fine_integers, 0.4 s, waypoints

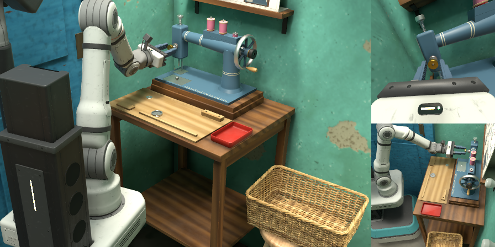R 675 40 170, 96 -29 0, -28 -93 -23, 33. Base. Camera -974 -716 793, 82 34 -46, 39 -92 1
67492,3985,17038,21148,-5709,21905,3331,0,0,0

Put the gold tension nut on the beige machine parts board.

67560,3967,16963,21144,-5646,21879,31,12,0,0
